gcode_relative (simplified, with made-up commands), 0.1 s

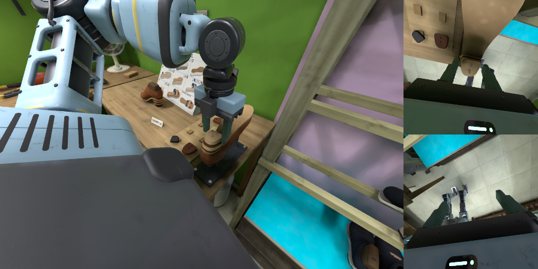R 368 -298 310, 0 0 -100, 0 -100 0, 110. L 371 277 177, 0 0 -100, 21 -98 0, 54. Base. Head 55 42. Camera 177 68 425, 43 60 -67, 82 -58 0

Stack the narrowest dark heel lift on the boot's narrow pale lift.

T2 G91 G1 X6.9 Y6.4 Z7.9 A0.0 B0.1 C-1.0 S53.8
